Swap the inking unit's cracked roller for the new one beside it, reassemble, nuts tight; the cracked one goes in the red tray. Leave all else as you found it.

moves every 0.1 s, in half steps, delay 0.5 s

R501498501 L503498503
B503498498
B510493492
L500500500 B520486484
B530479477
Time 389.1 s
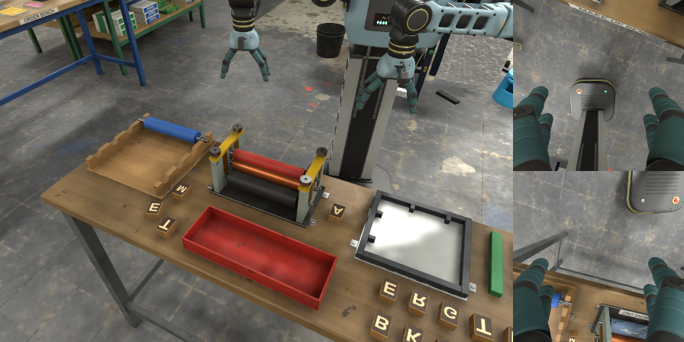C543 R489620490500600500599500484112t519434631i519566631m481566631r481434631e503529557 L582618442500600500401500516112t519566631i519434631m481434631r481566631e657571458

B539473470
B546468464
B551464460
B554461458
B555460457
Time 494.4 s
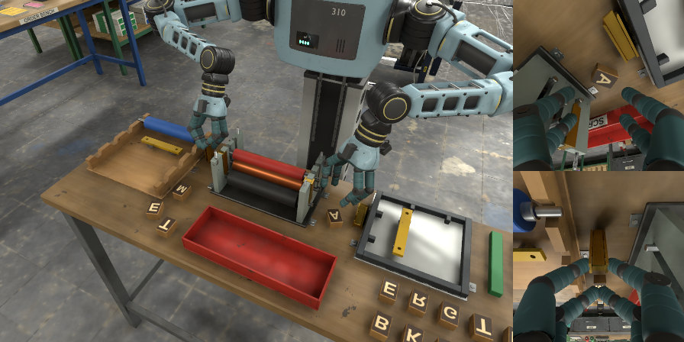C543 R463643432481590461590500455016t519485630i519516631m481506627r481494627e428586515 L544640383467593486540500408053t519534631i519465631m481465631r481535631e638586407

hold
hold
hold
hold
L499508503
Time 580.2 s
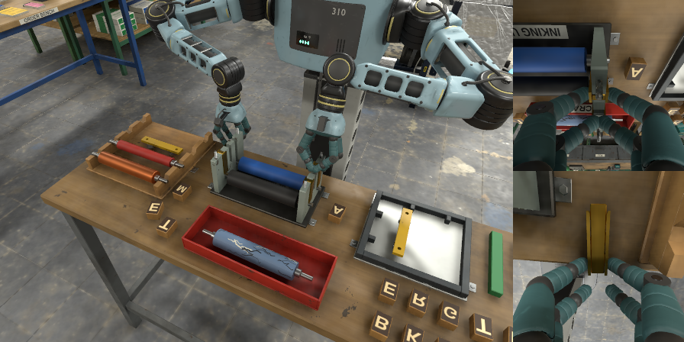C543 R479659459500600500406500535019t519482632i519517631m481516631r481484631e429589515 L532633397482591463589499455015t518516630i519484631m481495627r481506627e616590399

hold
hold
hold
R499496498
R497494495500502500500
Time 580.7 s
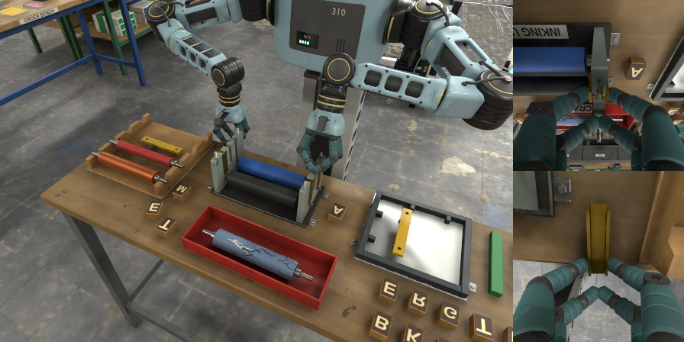C543 R479659459500600500406500535016t519484630i519515631m481506627r481494627e429589514 L532633397482591463589499455015t518516631i519485631m481495627r481506627e616590399

R494494487
R492496479500504500500
R487498469500506500500
R482498460500508500500
R478498453498508501500
R477498449498508501500
R478498451498508501500
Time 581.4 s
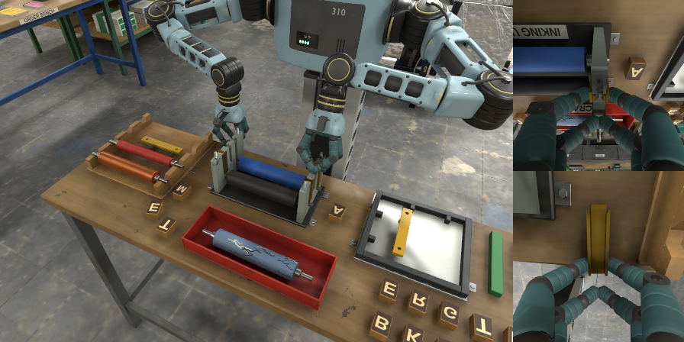C543 R478658458500600500407500536016t519484630i519515631m481506627r481494627e429589514 L532633397482591463589499455015t518516631i519485631m481495627r481506627e616590399

R481498458498508501500
R487498469498506501500
R489498479498504501500
R494498487
hold
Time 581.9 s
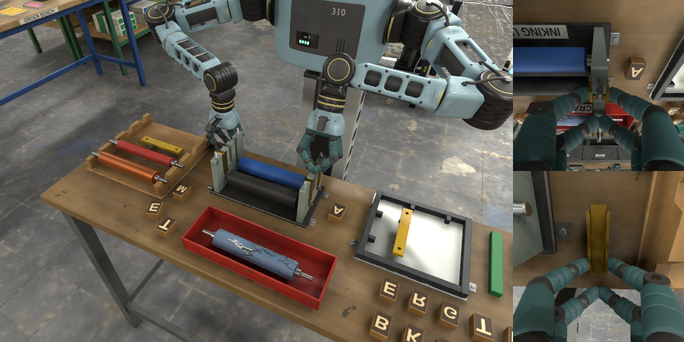C543 R474658449500600500409500541016t519484630i519515631m481506627r481494627e430589509 L532633397482591463589499455015t518516631i519485631m481495627r481506627e616590399

hold
hold
Rt500513496i500478490m500490495r500510495
Rt500510497i500482492m500494497r500506497
Rt500508498i500485494m500497499r500503499
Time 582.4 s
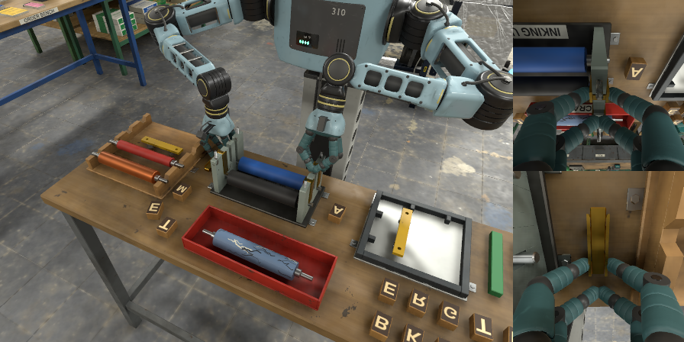C543 R471658442500600500410500544016t519484630i519515631m481506627r481494627e430590506 L532633397482591463589499455015t518516631i519485631m481495627r481506627e616590399

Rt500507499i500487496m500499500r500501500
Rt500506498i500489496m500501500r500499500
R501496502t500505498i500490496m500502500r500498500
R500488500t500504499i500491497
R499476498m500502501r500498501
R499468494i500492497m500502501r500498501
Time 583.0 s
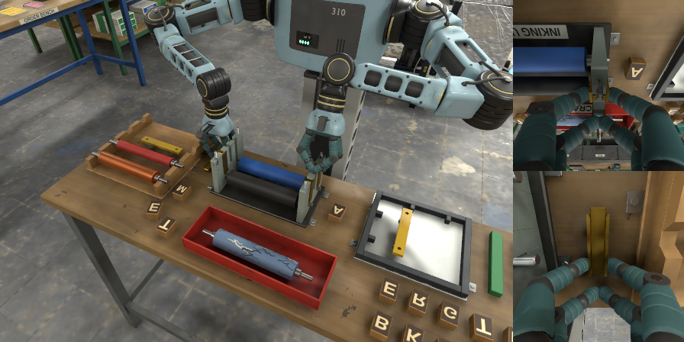C543 R471658442500600500410500544016t519483631i519515631m481506628r481494628e430590505 L532633397482591463589499455015t518516631i519485631m481495627r481506627e616590399

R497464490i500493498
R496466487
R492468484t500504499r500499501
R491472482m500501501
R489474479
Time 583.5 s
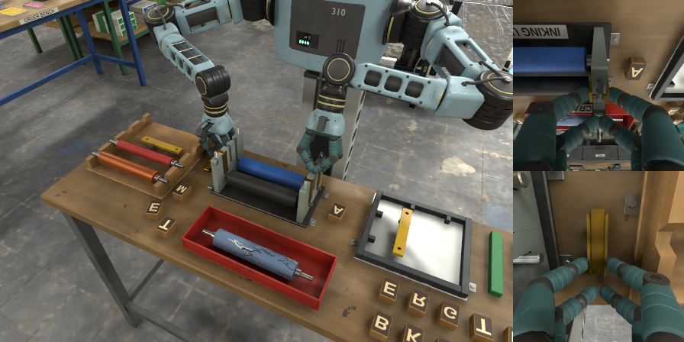C543 R471656442500600499410500545017t519482631i519515631m481509629r481491628e430589506 L532633397482591463589499455015t518516631i519485631m481495627r481506627e616590399

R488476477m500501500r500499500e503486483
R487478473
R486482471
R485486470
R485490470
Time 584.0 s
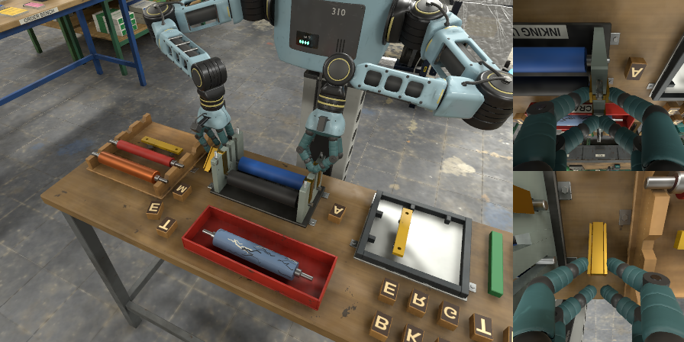C543 R469649438500600500410500544018t519482632i519516631m481510629r481490630e430587504 L532633397482591463589499455015t518516631i519485631m481495627r481506627e616590399

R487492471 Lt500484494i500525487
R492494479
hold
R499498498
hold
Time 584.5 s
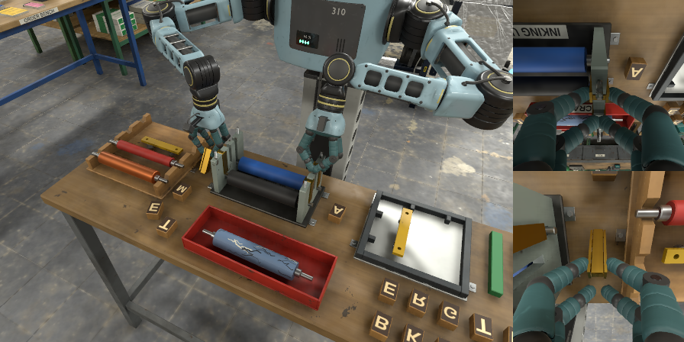C543 R466646432500600500410500545018t519482632i519516631m481511629r481489630e431585500 L532633397482591463589499455015t518516631i519485631m481495627r481506627e616590399

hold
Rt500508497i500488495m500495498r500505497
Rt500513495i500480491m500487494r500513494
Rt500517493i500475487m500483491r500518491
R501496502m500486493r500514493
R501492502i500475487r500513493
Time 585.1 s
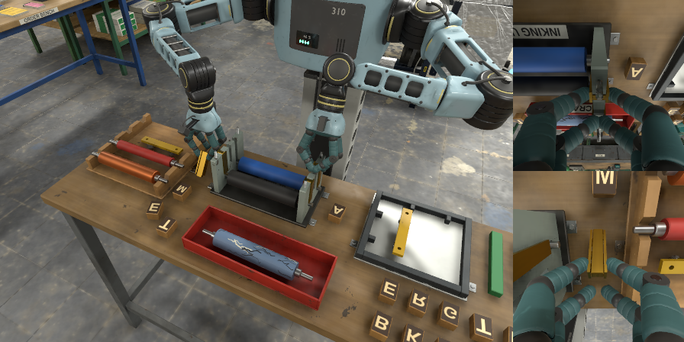C543 R464645429500600500410500544018t519482632i519516631m481511629r481489630e432585498 L532633397482591463589499455015t518516631i519485631m481495627r481506627e616590399

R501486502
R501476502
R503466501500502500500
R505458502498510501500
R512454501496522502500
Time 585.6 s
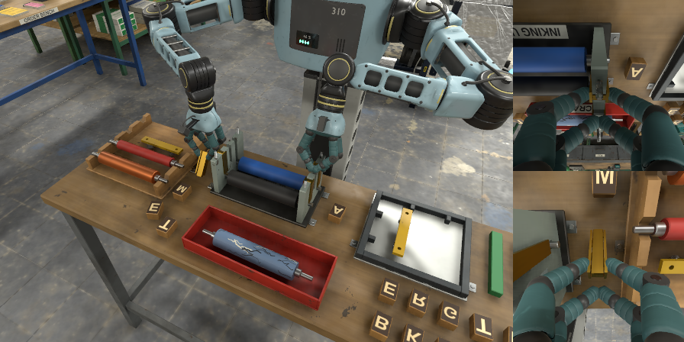C543 R464645429500600500410500545016t519483631i519515631m481506627r481495627e432585498 L532633397482591463589499455015t518516631i519485631m481495627r481506627e616590399

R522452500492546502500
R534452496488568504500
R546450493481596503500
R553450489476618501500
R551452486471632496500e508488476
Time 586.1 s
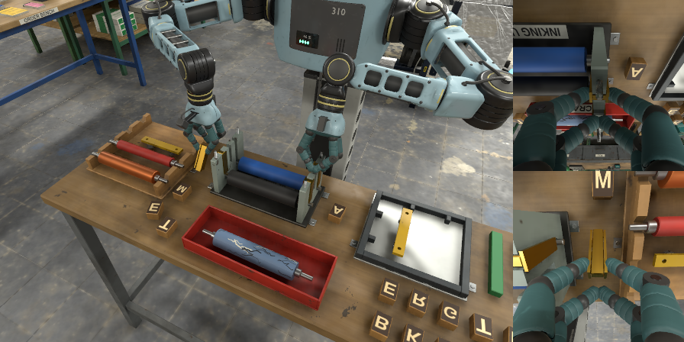C543 R464639429499600499412500547016t519483631i519515631m481506627r481495627e431583498 L532633397482591463589499455015t518516631i519485631m481495627r481506627e616590399

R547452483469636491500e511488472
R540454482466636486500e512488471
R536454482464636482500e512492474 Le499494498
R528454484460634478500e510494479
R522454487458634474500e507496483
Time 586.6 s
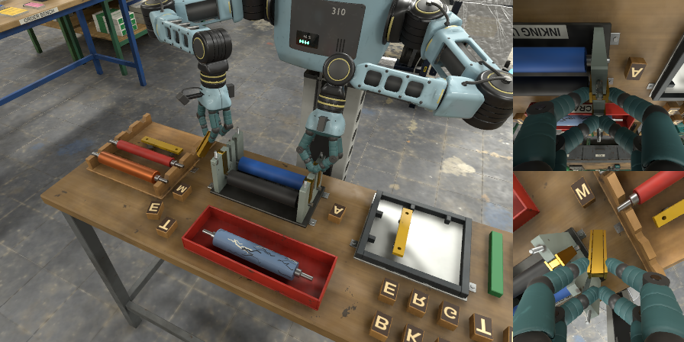C543 R472629427494599489455507589016t519483631i519515631m481506627r481495627e432581496 L532633397482591463589499455015t518516631i519485631m481495627r481506627e616590399

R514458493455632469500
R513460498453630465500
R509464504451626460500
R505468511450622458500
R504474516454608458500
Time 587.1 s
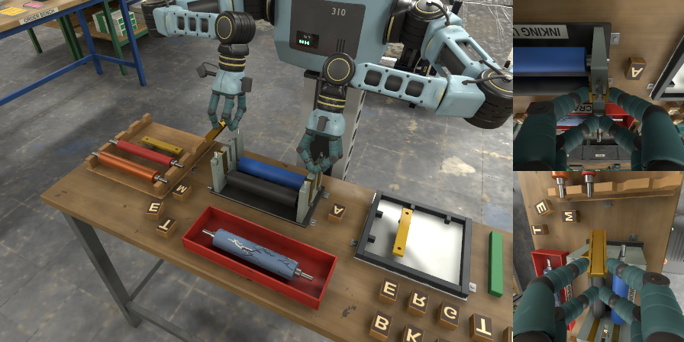C543 R480619422485595473551531580016t519483631i519515631m481506627r481495627e434578490 L532633397482591463589499455015t518516631i519485631m481495627r481506627e616589399

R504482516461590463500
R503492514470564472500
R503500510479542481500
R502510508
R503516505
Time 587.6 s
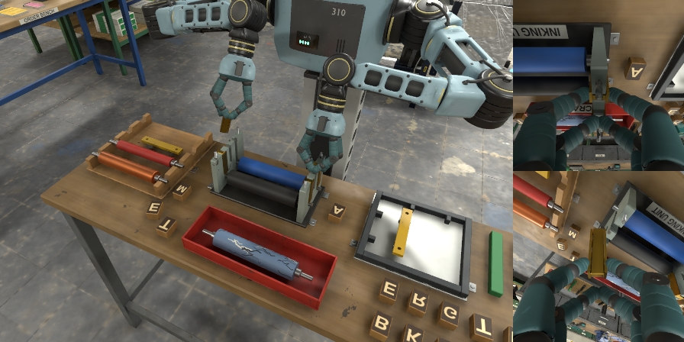C543 R481611422477588457597522493016t519483631i519515631m481506627r481495627e434580490 L532633397482591463589499455015t518516631i519485631m481495627r481506627e616589399

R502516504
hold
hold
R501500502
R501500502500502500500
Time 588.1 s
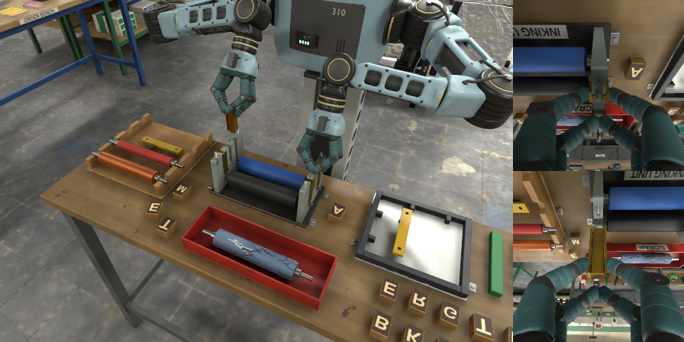C543 R482610424473583451589502454016t519483631i519515631m481506627r481495627e434583491 L532633397482591463589499455015t518516631i519485631m481495627r481506627e616589399

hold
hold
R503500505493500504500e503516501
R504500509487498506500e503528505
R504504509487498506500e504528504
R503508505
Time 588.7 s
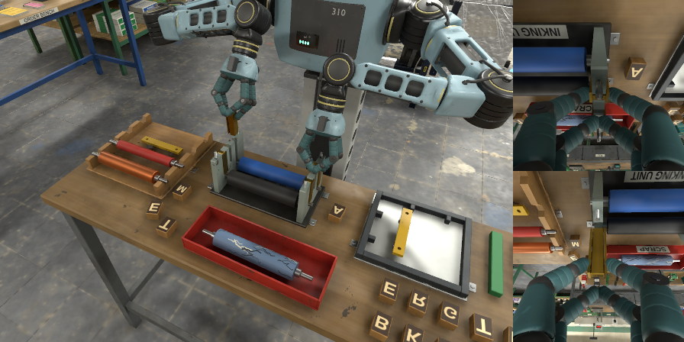C543 R482612424473583452589502454016t519483631i519515631m481506627r481495627e434584491 L532633397482591463589499455015t518516631i519485631m481495627r481506627e616589399

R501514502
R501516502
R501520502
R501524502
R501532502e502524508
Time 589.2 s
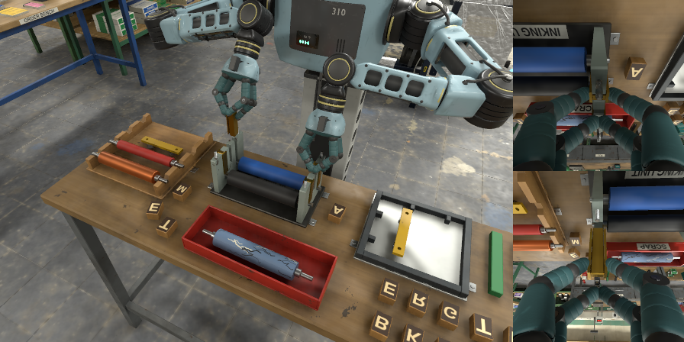C543 R482613425471580447589502454016t519483631i519515631m481506627r481495627e434587491 L532633397482591463589499455015t518516631i519485631m481495627r481506627e616589399

R501540502e503530510
R502550504501500502500e506532508
R504554503e507536510
R504554503
R503548501
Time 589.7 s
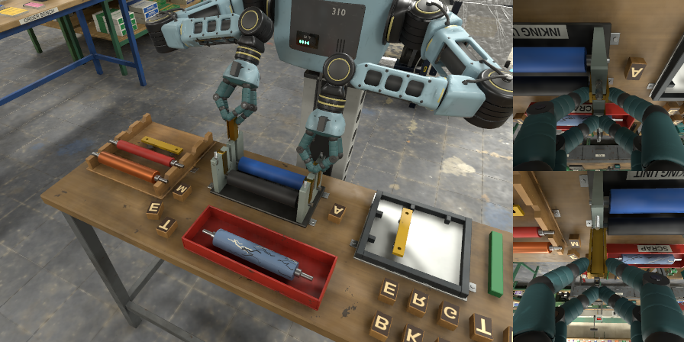C543 R482617425471579447589502454016t519483631i519515631m481506627r481495627e434590492 L532633397482591463589499455015t518516631i519485631m481495627r481506627e616589399

R501538502
R501526502
R501516502
R501508502
hold
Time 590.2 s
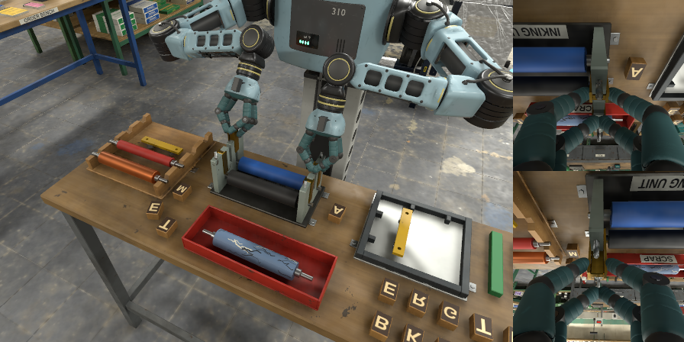C543 R482627425470579447589503454015t519483631i519515631m481506627r481495627e436596494 L532633397482591463589499455015t518516631i519485631m481495627r481506627e616589399

Rt499517493i501475488
hold
hold
Rt500509497i501487495m500493497r500507497 Lt500492497i499513495m500506497r500494497
Rt501500500i500500499m500501500r500501500 Lt501500500i500499500m500500499r500500499
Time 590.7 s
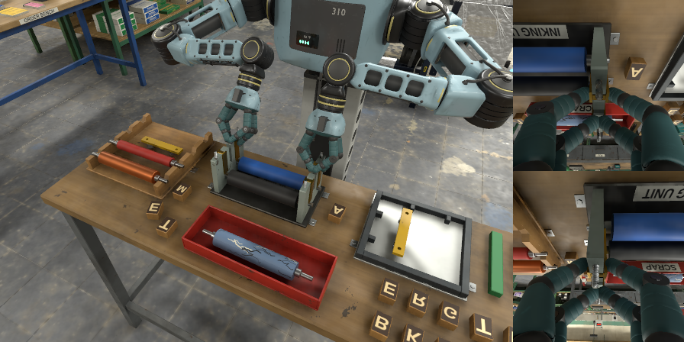C543 R482633425470579447589503454015t519483631i519515631m481506627r481495627e436599496 L532633397482591463589499455015t518516631i519485631m481495627r481506627e616589399

Rt501498500i500502500m500502500r500498500 Lt500502500i500498500m500498500r500502500
Rt500496500i500504500m500504500r500496500 Lt500504500i500496500m500496500r500504500
Rt500490499i500510500m500513501r500486501 Lt500509500i500492500m500488502r500511502
Rt500485500i500515500m500519503r500480503 Lt500509500i500492500m500486503r500513503
Rt500490500i500512500m500518503r500481503 Lt500504500i500495500m500486503r500512503
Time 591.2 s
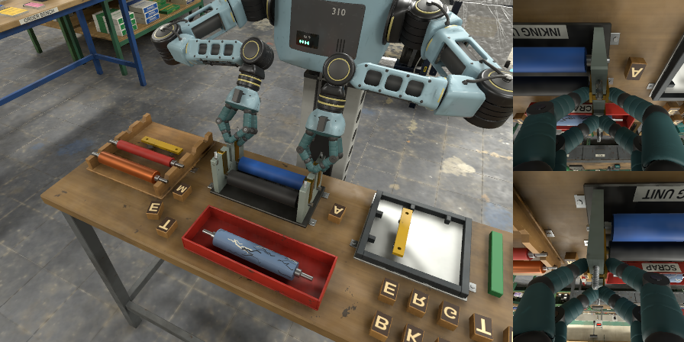C543 R482633425470579447589503454016t518483631i519515631m481506628r481494627e436599496 L532633397482591463589499455016t518516631i519484631m481495627r481507627e616589399

Rt500496500i500507500m500513502r500487502 Lr500508502
Rr500493501 Lm500494501r500505501
Rm500504500
Rr500498500 Lm500498501
hold
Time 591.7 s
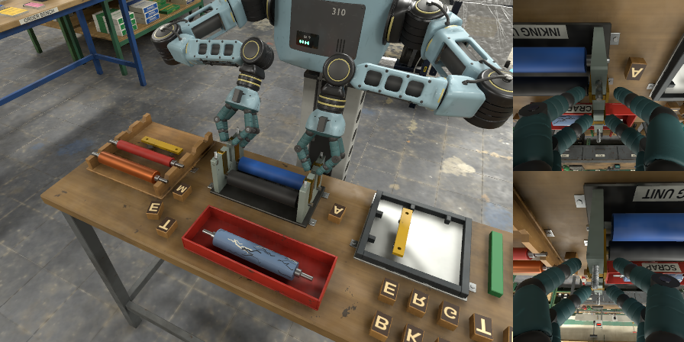C543 R482633425470579447589503454041t519470631i519527631m481520630r481480630e436599496 L532633397482591463589499455034t519526631i519476631m481483629r481518629e616589399

R501496502m500501500 L501496502
R501490502r500499500 L501490502
R501478502 L501478502
R501464502 L501462502
R496454502504498503500 L506456499
R487450500506494504500 L513462496502500499500
R466454499513484509500 L530474485505500497500
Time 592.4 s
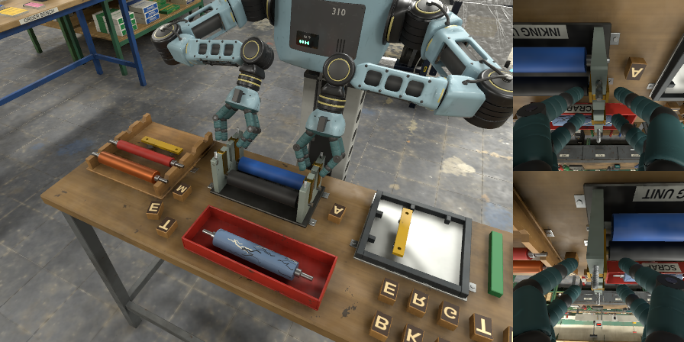C543 R482633425470579447589503454046t519469631i519531631m481530631r481470631e436599496 L532633397482591463589499455034t519525631i519475631m481475631r481524631e616589399

R438460497524470512500 L550486470511500495500
R409468497535452516500 L574496456516500492500
R383478494545436518500 L597510443523498488500
R364488492549424518500 L611522435527498487500
R355498492551418517500 L620532431529498486500
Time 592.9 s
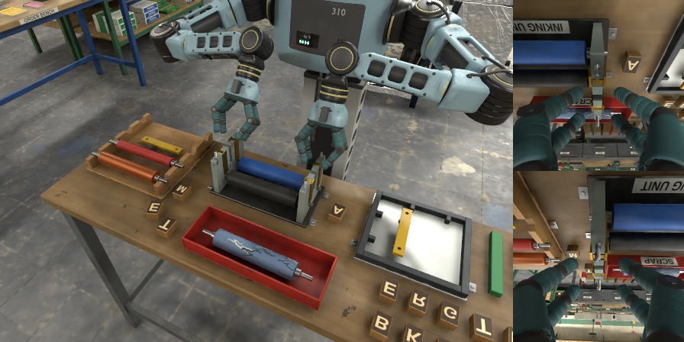C543 R481626425470580448589504455046t519469631i519531631m481531631r481469631e435596495 L533626397482591463589499455034t519525631i519475631m481475631r481524631e616586398

R351510492549414513500 L621542428527500487500
R351522492547412510500 L622552427527500487500
R349534493545410504500 L613560432525500487500r500501500
R351546492543408501500 L599566443523500488500
R360558494538412496500 L577568457517500489500
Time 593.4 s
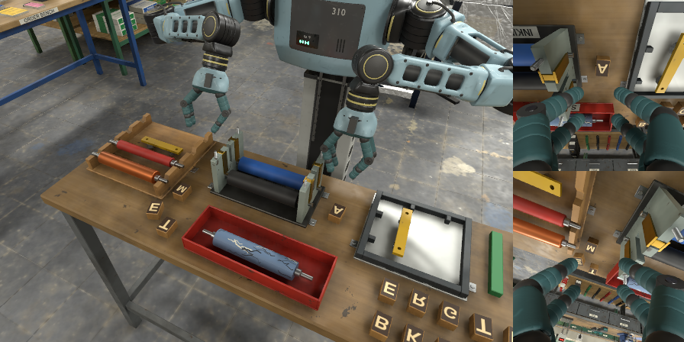C543 R462620424478589461598521493046t519469631i519531631m481531631r481469631e430587506 L549626387488596475589500455034t519525631i519475631m481475631r481524631e631584403

R378564494531422495500 L553568471510500493500
R407570497522440495500 L532558484504498496500
R437572500515458499500 L517534494
R462566501509474500500
R483554502
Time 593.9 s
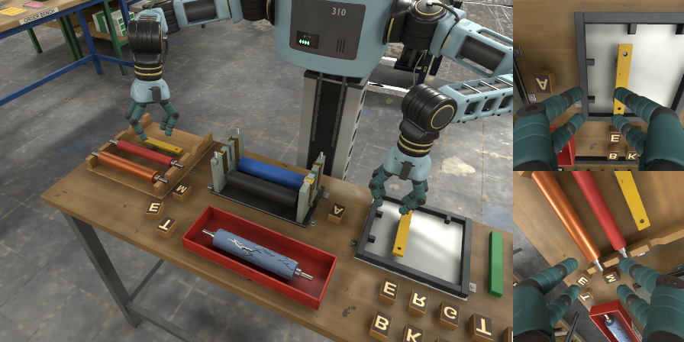C543 R430625423492598484579516560046t519469631i519531631m481531631r481469631e429584507 L573637372497600495589501455034t519525631i519475631m481475631r481525631e643584411

R495536503
R501520502
hold
R503504501
hold
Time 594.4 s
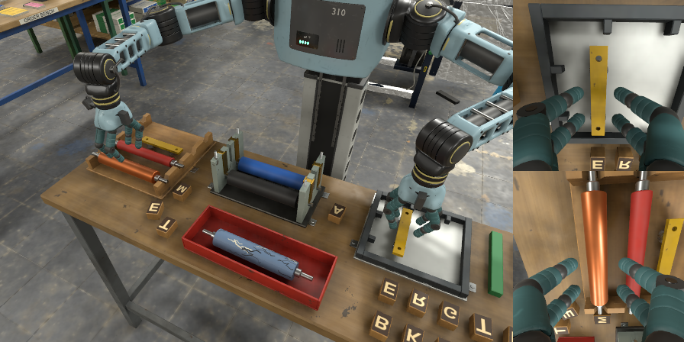C543 R411639422501600499547500588046t519469631i519531631m481531631r481469631e433587496 L581648368500600500590500456034t519525631i519475631m481475631r481525631e644586412

hold
hold
R501516502
R502532504
R502540504
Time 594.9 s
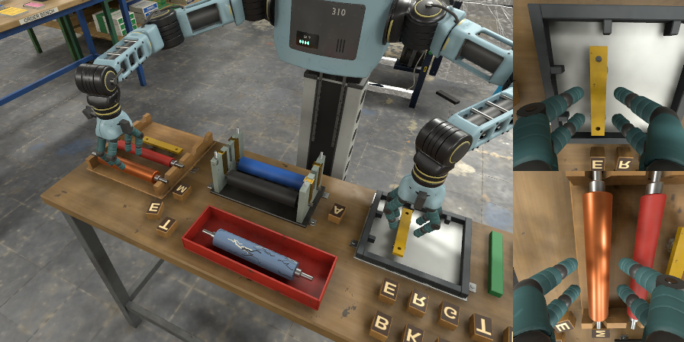C543 R410644422500600500545500589046t519469631i519531631m481531631r481469631e433588495 L581648368500600500590500456034t519525631i519475631m481475631r481525631e644586412

R501534502
R501524502
hold
R501504502
hold
